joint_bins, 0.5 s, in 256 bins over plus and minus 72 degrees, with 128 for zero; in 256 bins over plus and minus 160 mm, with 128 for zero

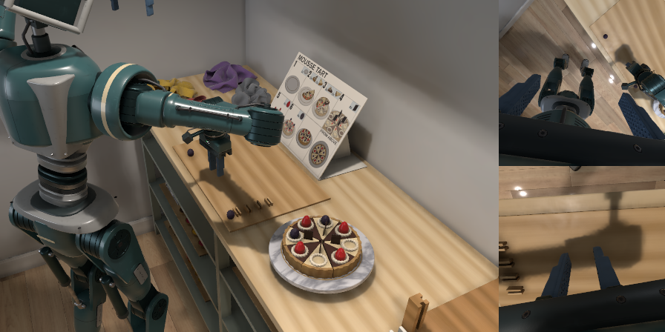R joints 70 75 -95 130 -111 75 86, 309 -293 72, -1 -1 -100, 48 88 -1, 32. L joints 150 6 -109 75 -30 98 -117, 352 -18 520, 0 0 -100, 0 -100 0, 110. Torso joints 489. Base. Camera -750 -913 928, 74 36 -57, 43 -90 0

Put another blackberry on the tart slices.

128 128 128 128 128 128 128 75 128 128 128 128 128 128 128 255 128 87 90 129
